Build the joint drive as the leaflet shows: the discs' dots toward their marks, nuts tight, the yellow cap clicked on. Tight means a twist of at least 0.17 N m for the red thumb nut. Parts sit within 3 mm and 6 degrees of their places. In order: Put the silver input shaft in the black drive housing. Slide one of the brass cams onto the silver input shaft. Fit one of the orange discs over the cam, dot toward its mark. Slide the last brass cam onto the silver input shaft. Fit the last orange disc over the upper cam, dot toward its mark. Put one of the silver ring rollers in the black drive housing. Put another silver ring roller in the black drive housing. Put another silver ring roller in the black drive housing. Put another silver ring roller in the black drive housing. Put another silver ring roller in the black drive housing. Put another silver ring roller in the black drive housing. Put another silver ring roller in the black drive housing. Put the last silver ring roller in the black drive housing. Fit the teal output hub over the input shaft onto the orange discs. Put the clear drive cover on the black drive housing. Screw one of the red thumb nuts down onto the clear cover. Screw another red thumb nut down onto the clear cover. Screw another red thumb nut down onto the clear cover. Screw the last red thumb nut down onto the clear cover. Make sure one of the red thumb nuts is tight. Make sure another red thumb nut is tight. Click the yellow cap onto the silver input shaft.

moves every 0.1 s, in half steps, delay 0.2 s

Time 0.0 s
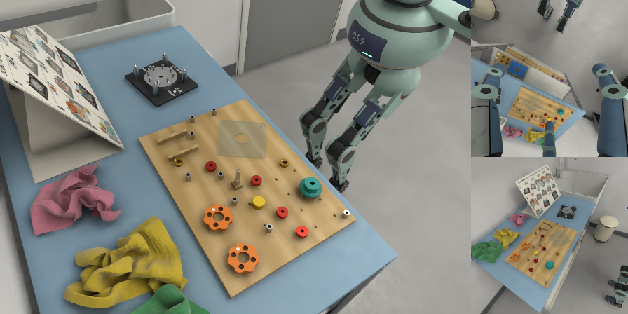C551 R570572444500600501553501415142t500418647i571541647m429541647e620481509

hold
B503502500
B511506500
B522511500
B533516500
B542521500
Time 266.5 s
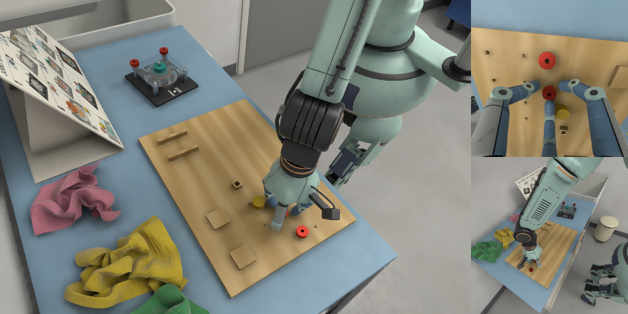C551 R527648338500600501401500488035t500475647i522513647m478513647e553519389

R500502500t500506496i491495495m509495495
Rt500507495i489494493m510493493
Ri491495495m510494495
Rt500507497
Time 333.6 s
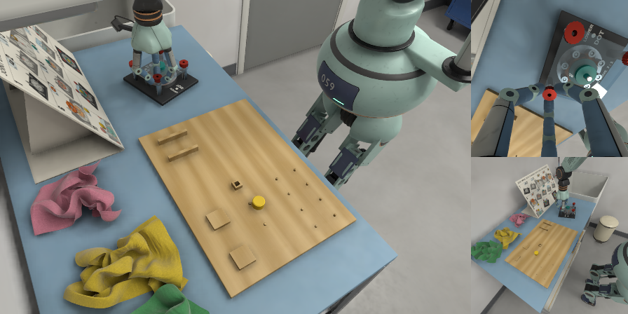C551 R454637426501600500583500556019t500483647i515508646m484508646e520518436

hold
hold
Rt500506497i494496497m506496497
R500498500501496502500t500502499i498499499m502498499
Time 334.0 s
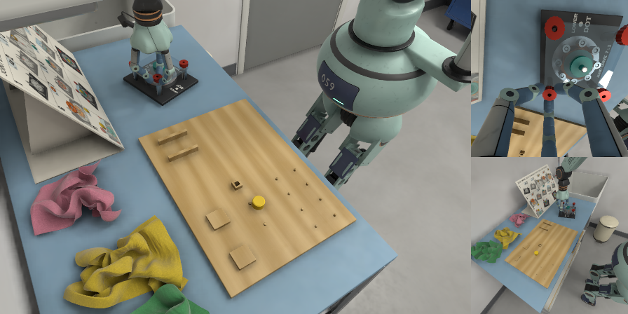C551 R454637426501600500591499541019t500483647i515509646m484508646e520518436

R500498500501484502500t500499500i501501500m499501500
R502498499500466500500t500497500i503502500m497501500
R500498500500430500500t500496500m497502500
R500500500500398500500i502501500
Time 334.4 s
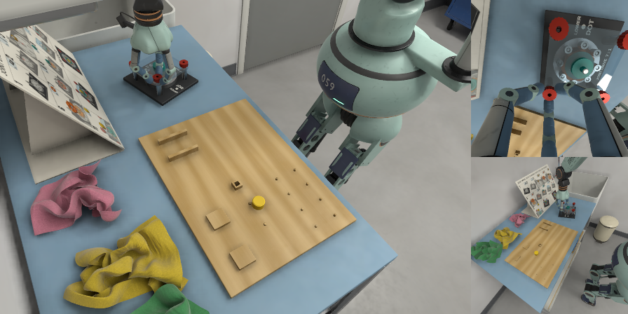C551 R454637426500600500587500549022t500481647i516510646m483508646e520518436

R500500500500384500500i501500500m499501500
R500500500500382500500t500499500m500501500
R500500500500380500500i501500500
R500500500500380500500m500501500
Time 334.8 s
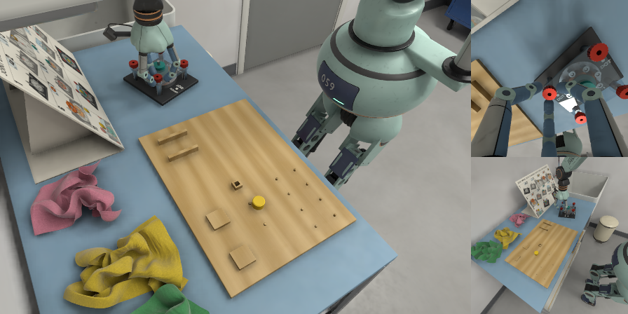C551 R454636426500600500531500595027t500478647i518511646m480510646e520517436

R500500500500380500500i501501501
R500500500500380500500
R500500500500378500500
R500500500500380500500
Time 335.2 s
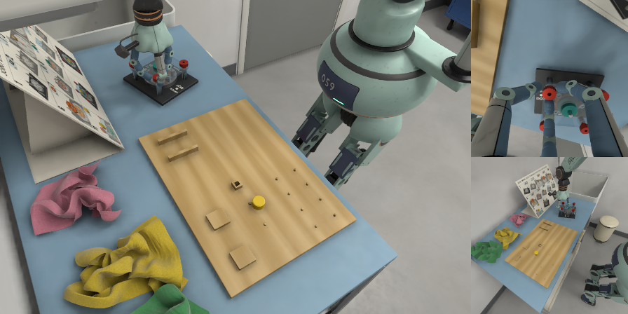C551 R454636426500600500445500583029t500478647i519511646m481511646e520517436

R500500500500380500500
R500500500500380500500
R500500500500380500500
R500500500500380500500
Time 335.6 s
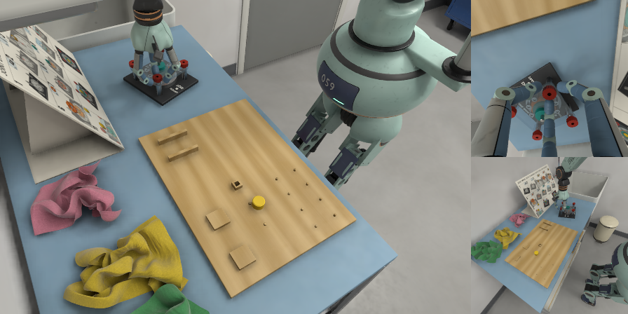C551 R454636426500600500400500509029t500478647i519511647m481511646e520517436

R500500500500382500500
R500500500500380500500
R500500500500380500500
R501500502501380502500
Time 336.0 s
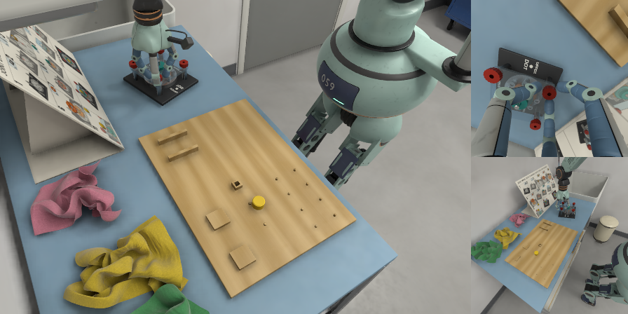C551 R454636426500600500431500427029t500478647i519511647m481511646e520518436

R501500502501380502500
R500500500500380500500
R499500498502380499500
R500500500500380500500
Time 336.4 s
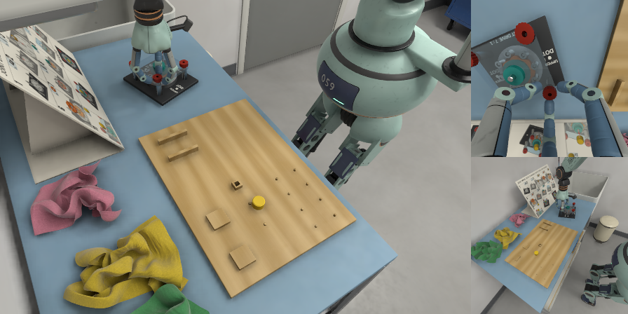C551 R455636426500600500513500401029t500478647i519511647m481511646e520517436

R500500500500380500500
R500500500500384500500
R500500500500406500500
R500500500500432500500
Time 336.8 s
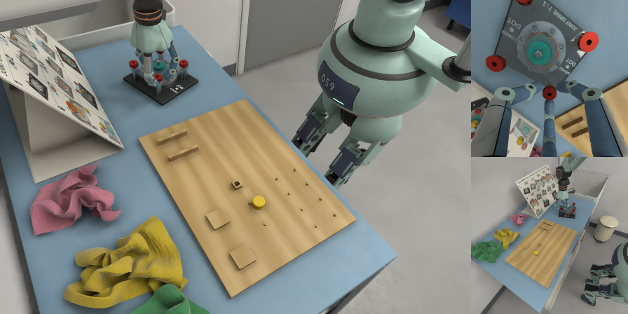C551 R454636426501600501586500449029t500478647i519511647m481511646e520518436

R500500500500464500500
hold
R500500500500498500500
hold
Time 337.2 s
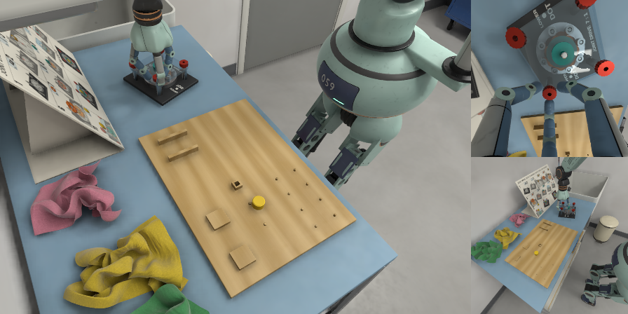C551 R454636426501600501599499489029t500478647i519511647m481511646e520518436

hold
Rt500506500i495497500m504498500
R500500500500502500500
Ri495497500m504498500
R500500500500504500500t500501499i495497499m504498500
R500500500500516500500t500503499i497498499m502499500
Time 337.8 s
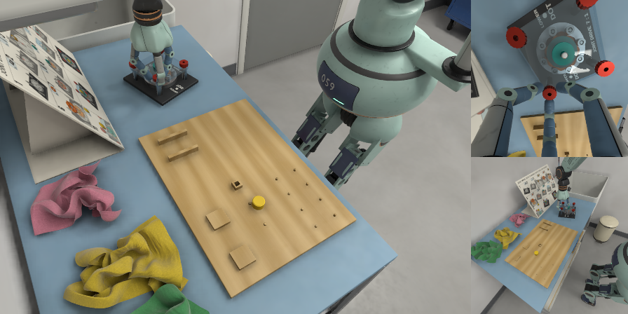C551 R454636426501600501599499489023t500481647i517510647m483510646e520518436

R500500500500534500500t500506497i493496496m506497497
R500500500500568500500t500510496i489494494m509494495
R500500500500602500500
R500500500500618500500
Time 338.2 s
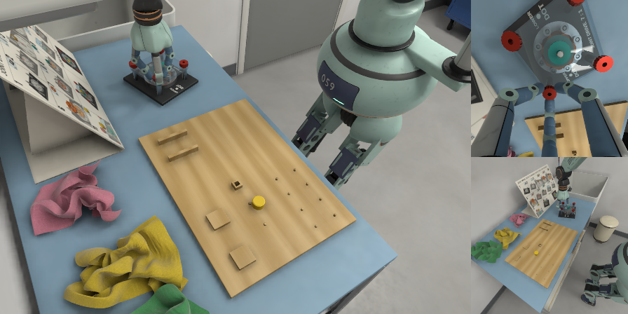C551 R454636426501600501597499476020t500482647i516509647m484510647e520518436

R500500500500620500500
R500500500500620500500
R500500500500620500500
R500500500500620500500
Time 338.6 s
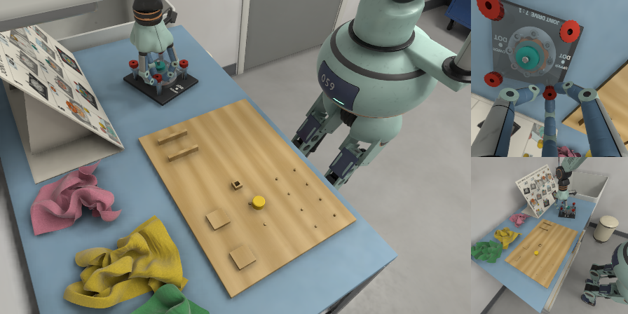C551 R454637426501600500549500413019t500483647i515508647m485510646e520518436

R500500500500620500500i489496495m507492495
R500500500500620500500
R500500500500622500500
R500500500500622500500
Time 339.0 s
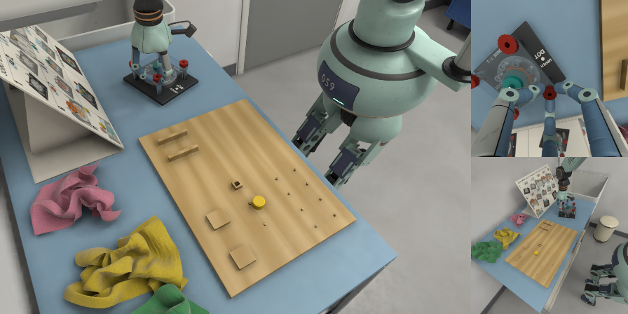C551 R455637426500600500463500407019t500483647i515508647m485510646e520517436

R498500501500620500500
R498500501500620500500
R498500501500620500500
R500500500500620500500
